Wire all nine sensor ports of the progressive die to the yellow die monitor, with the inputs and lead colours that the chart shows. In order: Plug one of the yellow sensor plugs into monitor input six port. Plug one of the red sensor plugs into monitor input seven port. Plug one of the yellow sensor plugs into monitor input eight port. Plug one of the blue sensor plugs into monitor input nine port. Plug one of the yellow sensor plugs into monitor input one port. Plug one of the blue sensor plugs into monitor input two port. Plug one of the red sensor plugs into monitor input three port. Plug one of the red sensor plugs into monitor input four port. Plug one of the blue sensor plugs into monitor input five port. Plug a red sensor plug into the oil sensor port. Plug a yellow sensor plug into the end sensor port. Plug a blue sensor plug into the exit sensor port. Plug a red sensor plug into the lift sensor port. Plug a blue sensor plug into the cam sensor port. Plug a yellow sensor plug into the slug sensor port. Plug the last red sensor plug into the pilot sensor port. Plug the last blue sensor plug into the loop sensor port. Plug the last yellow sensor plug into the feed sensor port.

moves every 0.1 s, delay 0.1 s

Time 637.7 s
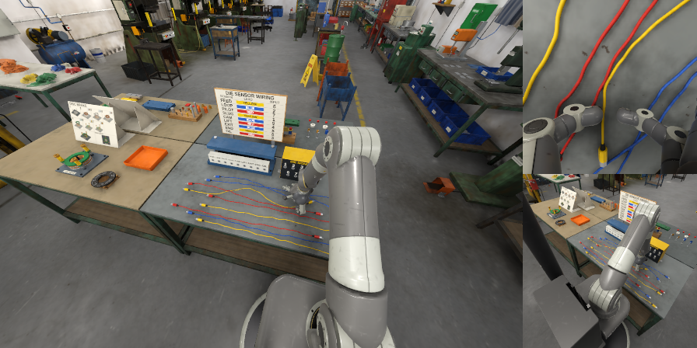C548 R551715390497599511474488596018t500478658i530624657m500519660r470625657e549562329

R502484501492506498500
R504486501493510498500
R504490502496514499500
R505495501498516500500
R507498501499518500500e491501501
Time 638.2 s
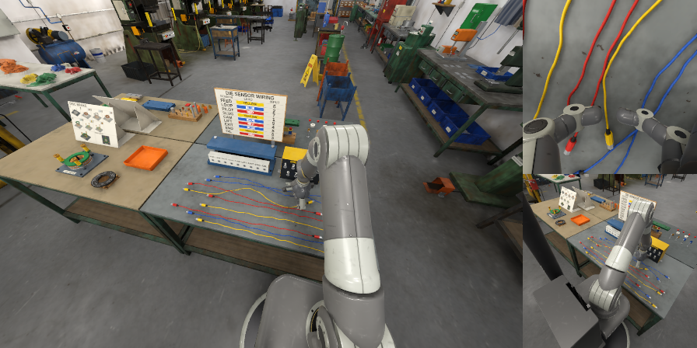C548 R552708390500600501492499600018t500478658i530625657m500519660r470625657e544562329

R506499501500519500500
R505498501500519500500
R506498500500518500500
R507499501500518500500
R507499501500518500500
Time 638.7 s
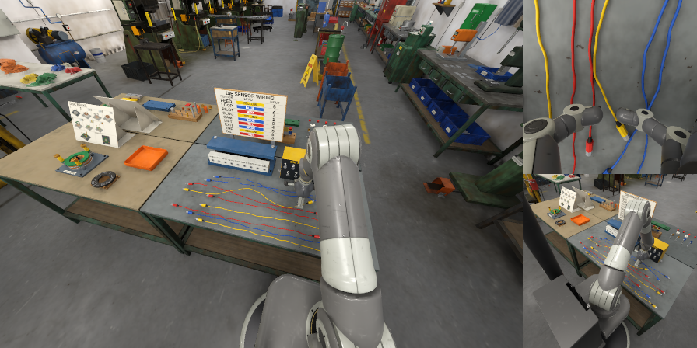C548 R556707390500600500527500596018t500478658i530625657m500519660r470625657e540562329

R506498501500518500500
R506498501500519500500
R507499501500519500500
R506499501500518500500
R506498501500518500500
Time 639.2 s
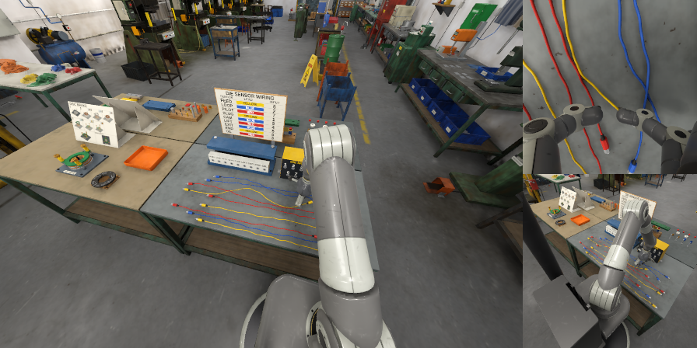C548 R560707391500600500560500580018t500478658i530625657m500519660r470625657e538563330

R506498501500518500500
R506498500500519500500
R506498500500519500500
R506498501500518500500
R507499501500518500500
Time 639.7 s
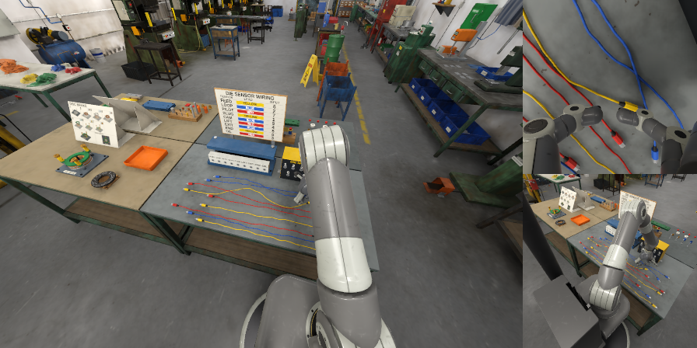C548 R563706391500600500585500553018t500478658i530625657m500519660r470625657e535564330

R506499501500518500500
R507499501500518500500
R506498501500518500500
R506498501500519499500
R506498501500519500500
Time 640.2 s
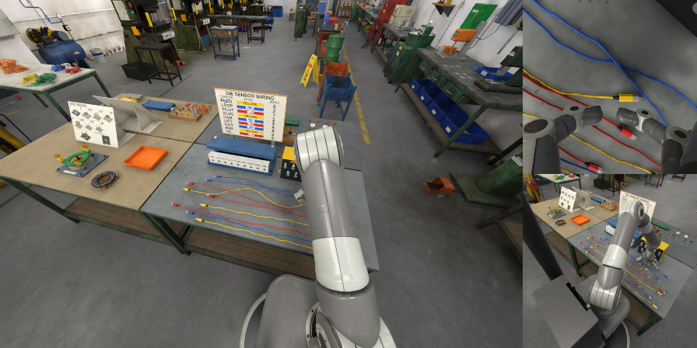C548 R566705392500600500598500520018t500478658i530625657m500519660r470625657e532566331

R506498501501518500500
R507498501500518500500
R506499500500518500500
R506499501500518500500
R506499501500519500500
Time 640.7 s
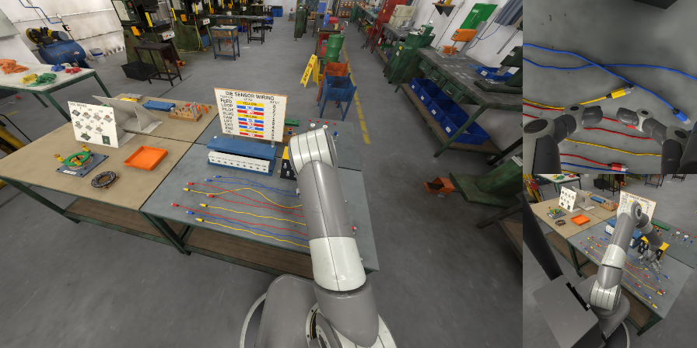C548 R570704392500600500599500485018t500478658i530625657m500519660r470625657e530568331

R507498501500519500500
R506498501500518500500
R506498501500517500500
R505499500500515500500
R504499500500512500500
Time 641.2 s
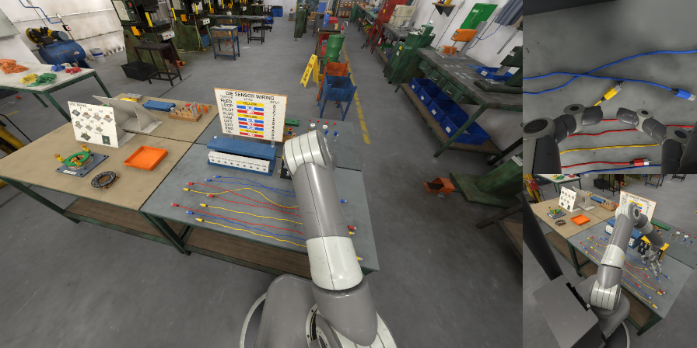C548 R573703393500600500587500451018t500478658i530625657m500519660r470625657e528570332

R503499500500508500500
R501499501500504500500
R500500501
hold
hold
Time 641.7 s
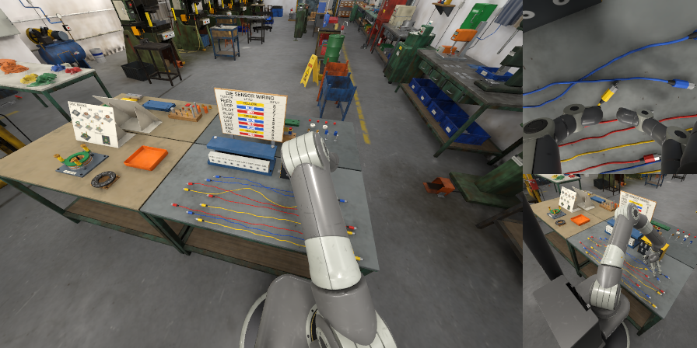C548 R574703393500600500582500442018t500478658i530625657m500519660r470625657e527571333

hold
R500500499500498500500
R500500499500495500500
R500500500500492500500
R500500500500489500500
R500499500500485500500
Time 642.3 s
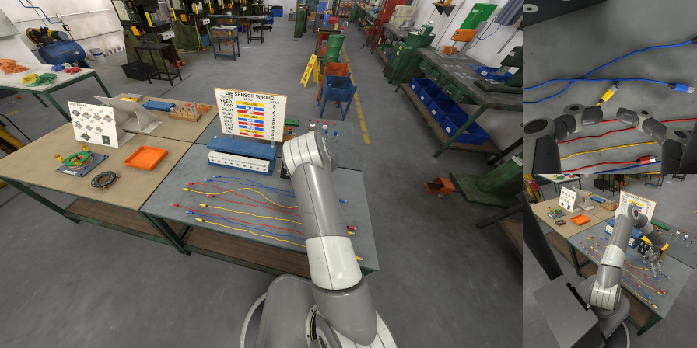C548 R574703393500600500587500450018t500478658i530625657m500519660r470625657e529570332

R500499500500483500500
R500500500500482500500
R499500500500482500500e504498499
R500500500500482500500
R500500499500482500500
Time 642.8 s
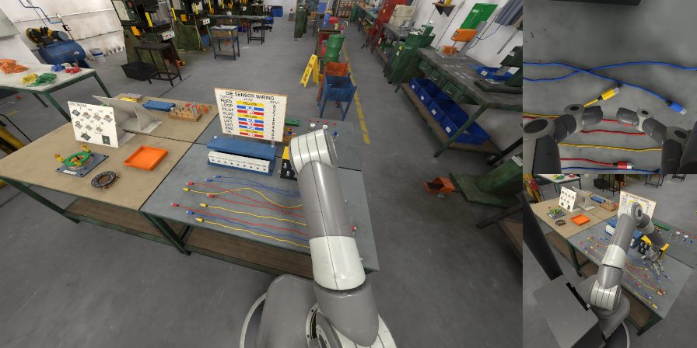C548 R574703393500600500598500482018t500478658i530625657m500519660r470625657e532568332

R500500500500482500500
R500500500500482500500
R499500500500482500500
R499499499500482500500
R500499499500482500500
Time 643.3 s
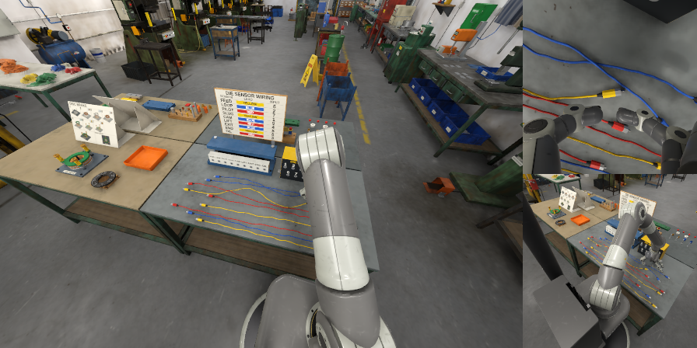C548 R573703393500600500598500517018t500478658i530625657m500519660r470625657e536566331

R500500500500483500500
R500500500500483500500
R499500500500482500500
R500500499500482500500
R500500499500482500500
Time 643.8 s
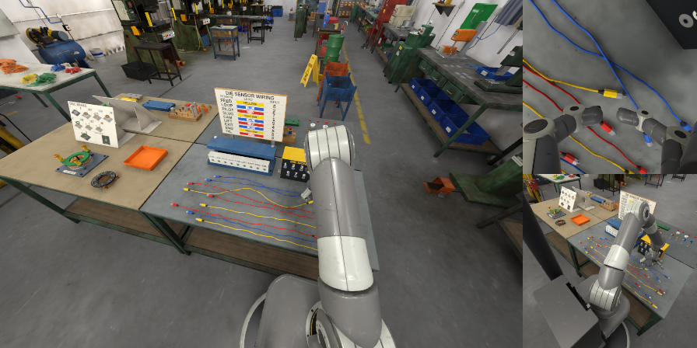C548 R573703393500600500587500550018t500478658i530625657m500519660r470625657e541564330

R500500500500482500500
R499500500500482500500
R500499500500483500500
R500499500500482500500
R499500500500482500500
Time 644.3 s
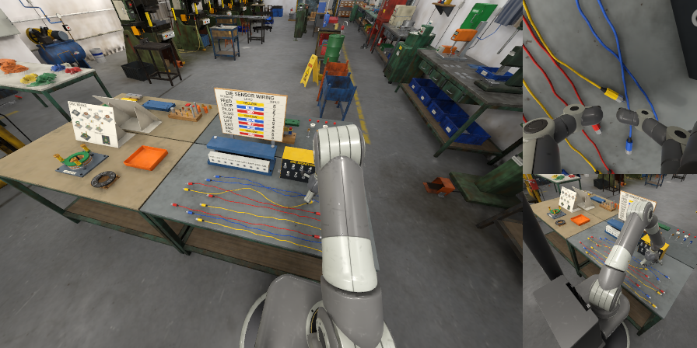C548 R573703393500600500564500577018t500478658i530625657m500519660r470625657e545563329

R499501499500482500500
R499500499500482500500
R501500500500483500500
R500500500500483500500
R500500500500482500500
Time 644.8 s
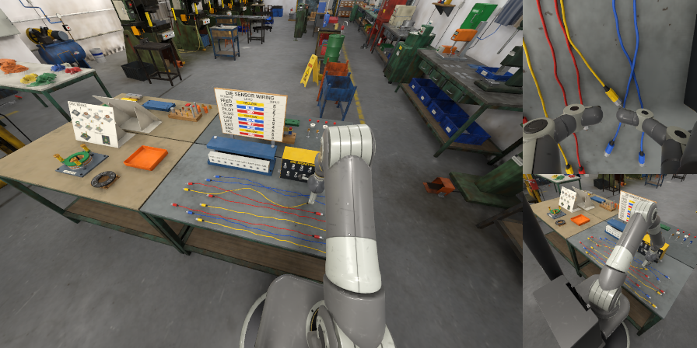C548 R573703393500600501534499594018t500478658i530625657m500519660r470625657e549562329

R499499500500482500500
R499499500500483500500
R500500499499485500500
R500500499499487500500
R500500500500491500500
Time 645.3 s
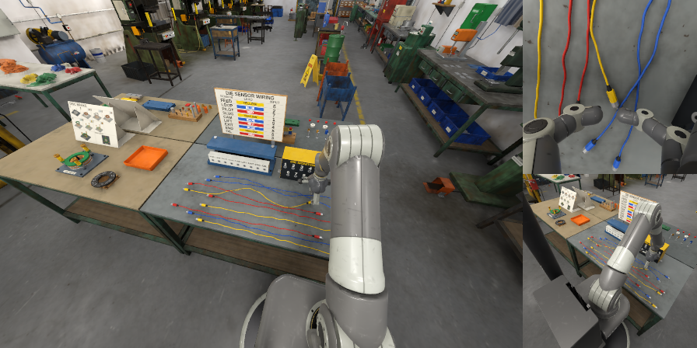C548 R572703392500600500502500600018t500478658i530625657m500519660r470625657e553561328

R500500500500494500500
R500500500500497500500
hold
hold
hold
R498501500500498500500
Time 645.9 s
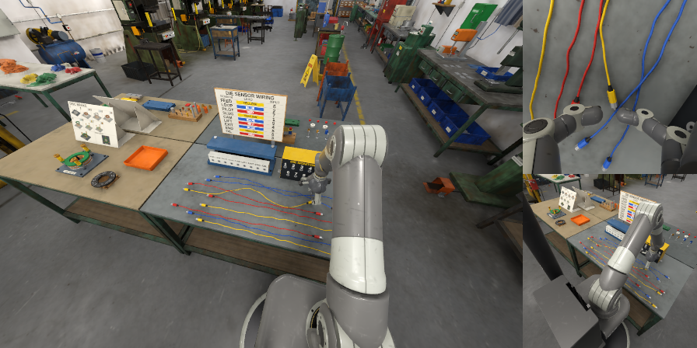C548 R572703393500600500494500600018t500478658i530625657m500519660r470625657e553561328

R497503500500495500500
R495506499500491500500
R493509499500487500500
R492513500500487500500
R493516500500489500500
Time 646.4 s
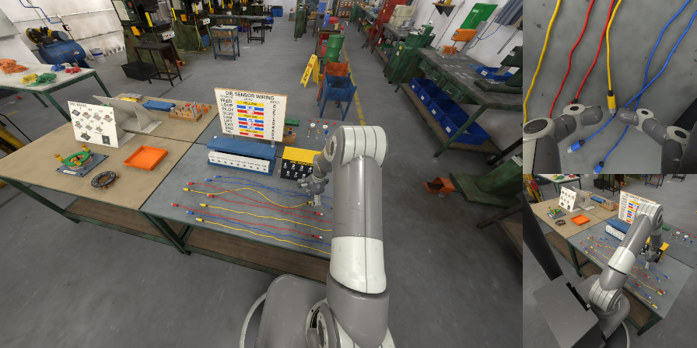C548 R570706393500600500478500598018t500478658i530625657m500519660r470625657e554563330

R496520500500493500500
R498522500500496500500
R499521500
R500517500
R501511499
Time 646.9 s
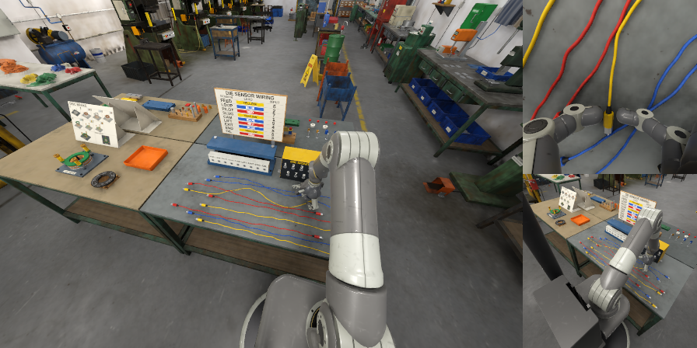C548 R568717393500600499469501595018t500478658i530625657m500519660r470625657e555570334

R500507499
R500503500
hold
hold
Rt500505500m500496500
hold
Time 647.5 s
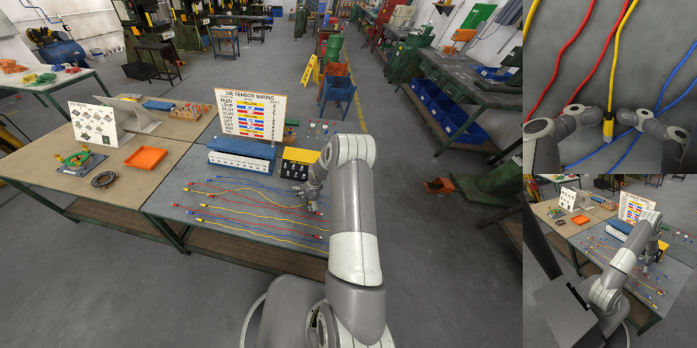C547 R568719393500600500469500595017t500478658i530625657m500519660r470625657e556571334

Rm500496500
Rt500503501m500496501
Rt500503501m500496501
Rm500496501
Rt500504500m500495500
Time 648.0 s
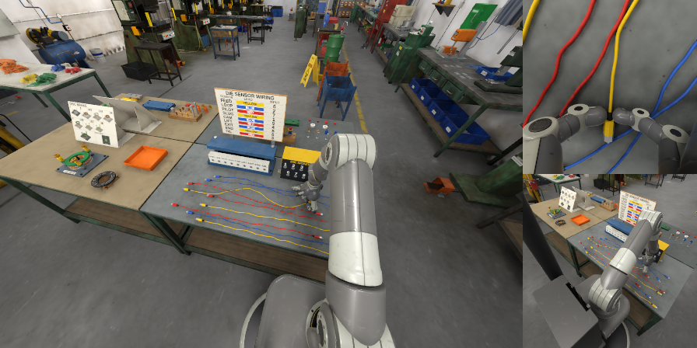C547 R568719393500600500469500595005t500484658i530625657m500513660r470625657e556571334

Rt500501499i500499501m500497498r500499501
Rt500503497i500494505m500493495r500495504
Rt500508495i500493506m500486492r500493506
R500500500i500492506r500493506
R500498499i500492506r500492506
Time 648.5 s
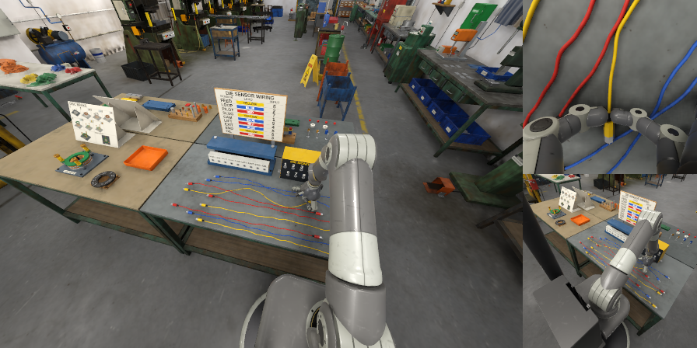C548 R568719393500600500469500595001t500486657i530621660m500510659r470621660e556571334

R499493499500500500500t500508496i500492506r500492506
R498487500500499500500i500492506r500492506e496491496
R496482502501496501500i500492505m500487493r500492505e496488494
R493479505502494501500t500508496i500492505r500492505e499485491
R490482506504491501500i500492505r500492505e502487491
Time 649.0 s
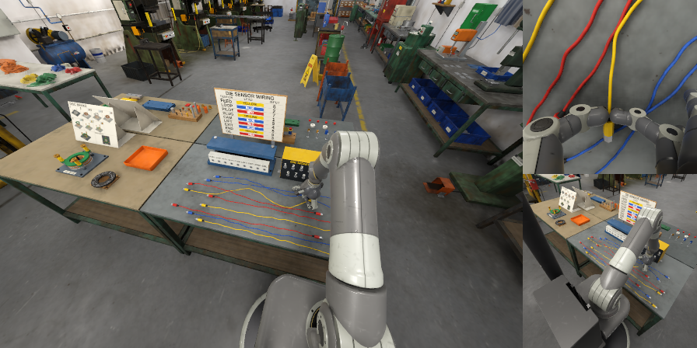C548 R567713393499600502466498594000t500486657i530609669m500510659r470609669e555566331

R487486508505487502500i500492505r500492505
R484490509505485502500i500492504r500493504
R483493511506485503500i500493503r500496502
R482495511506484504500i500494502r500498501
R482496511506484504500r500498501
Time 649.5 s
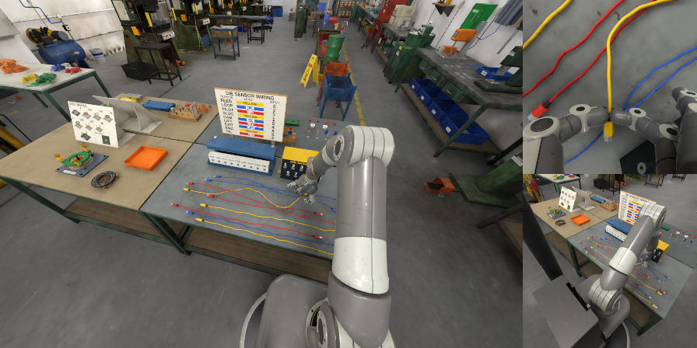C548 R559707398494599511443487581000t500486657i530597675m500510659r470599675e559562328

R483497511506484505500
R483497510506484505500
R483496511505484506500
R483496511505484506500
R483497511505484506500
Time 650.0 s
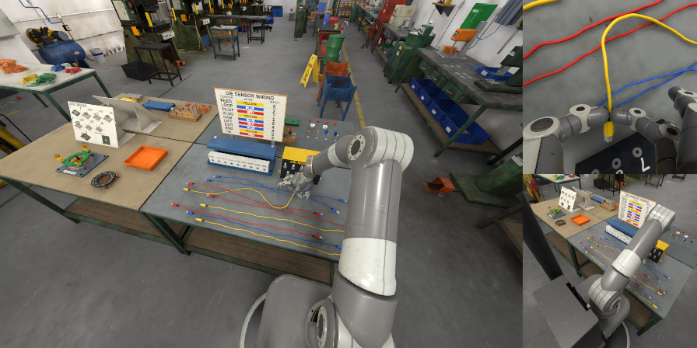C547 R548705405481597517423474558000t500486657i530594676m500510659r470598675e570565327

R483497511504484507500
R484497512504485507500
R485498512503486506500
R487502512503488506500
R490507513502490505500
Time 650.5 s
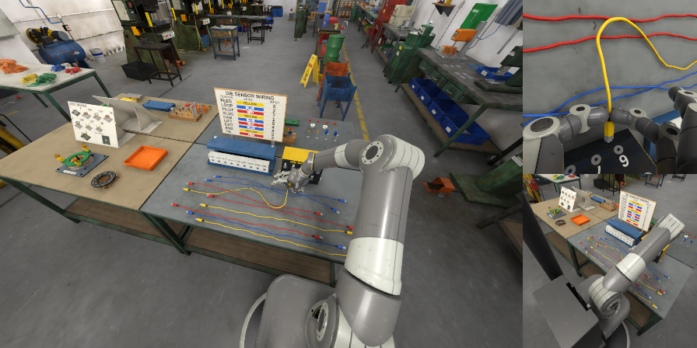C548 R539703411465592516413462531000t500486657i530594676m500510659r470598675e580574330

R496511513501494503500
R499513512501497502500
R499512509
R501509506
R501505503
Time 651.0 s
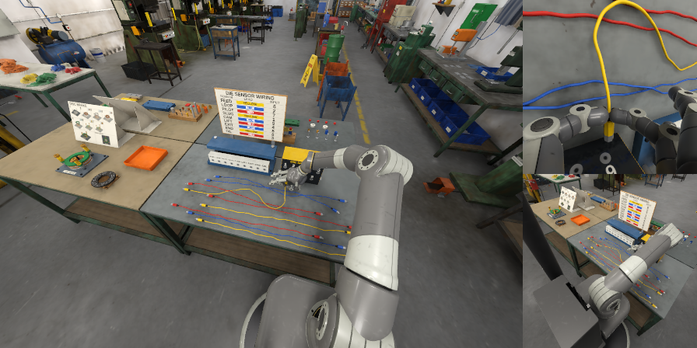C548 R537709417460591514412458523000t500486657i530594676m500510659r470598675e581584334

hold
R500500500
hold
hold
R502499505
R503499510
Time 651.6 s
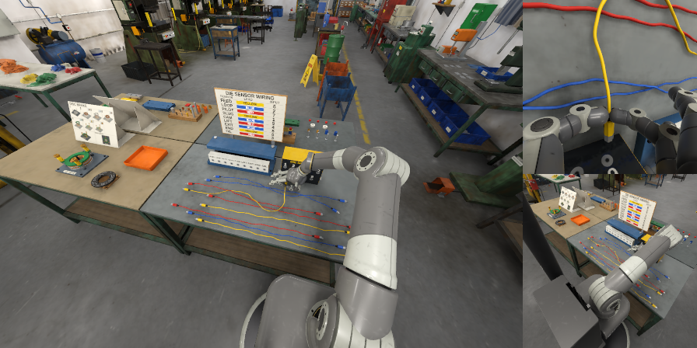C548 R537710418460590514412458523000t500486657i530594676m500510659r470598675e581585334

R504499512
R504499512
R504499512499499500500
R503499511
R502499509500500500500
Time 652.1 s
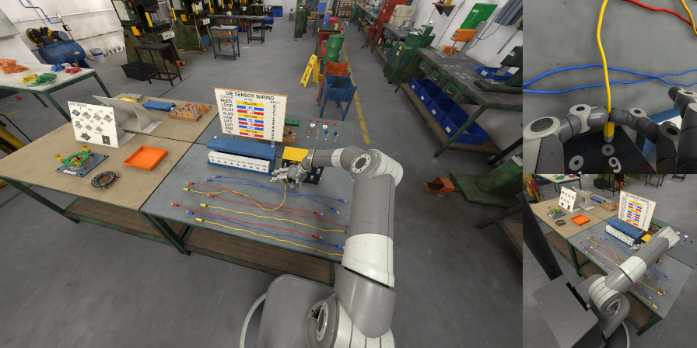C548 R540710425460591513412458523000t500486657i530594676m500510659r470598675e579590337

R502500506
R502499505
R502499506
R501500505
R501499505
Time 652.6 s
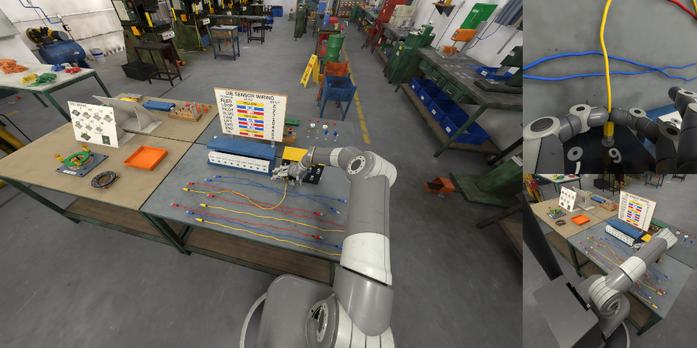C547 R540709428460591513412458523000t500486657i530594676m500510659r470598675e579592338

R502498506
R503498507
R503498509
R503499510
R503499509
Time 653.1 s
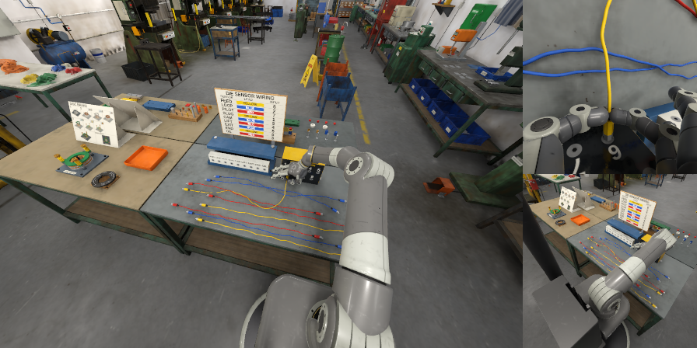C547 R541709430460591513412458523000t500486657i530594676m500510659r470598675e578593339

hold
R502498503
R501498501
R501498499
R500498498
